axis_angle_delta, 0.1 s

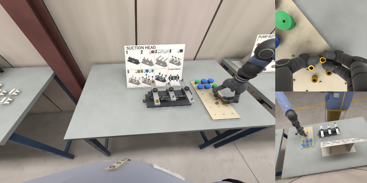R 639 -500 9, 0 -1 -100, -51 -86 1, 5, tips 0 -15 157, 15 13 159, -15 13 159. Base. Camera 131 5 577, 65 11 -75, 16 -99 -1

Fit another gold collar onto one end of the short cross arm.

position: 0.0 0.1 0.1; rotation: 0.38 0.91 -0.15 0.1; gripper: 0.2; thumb: 0.0 0.0 0.0; index: 0.0 -0.1 0.0; middle: 0.0 -0.1 0.0
base: 0.0 0.0 0.0
